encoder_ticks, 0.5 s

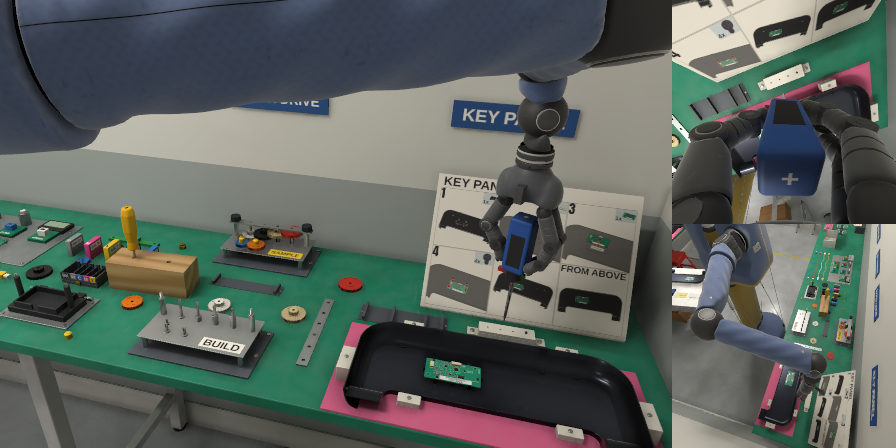R joints 111 66 -127 80 -74 10 -147, 740 -733 209, 0 -2 -100, -34 -94 2, 36, tips 0 -28 176, 15 30 178, -15 30 178. Torso joints 801. Base. Camera -143 -681 680, 84 29 -45, 33 -94 2
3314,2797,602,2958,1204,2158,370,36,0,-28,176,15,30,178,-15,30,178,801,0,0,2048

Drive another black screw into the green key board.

3364,2886,606,3176,1162,2088,492,21,0,-1,165,15,7,170,-15,7,171,802,0,0,2048
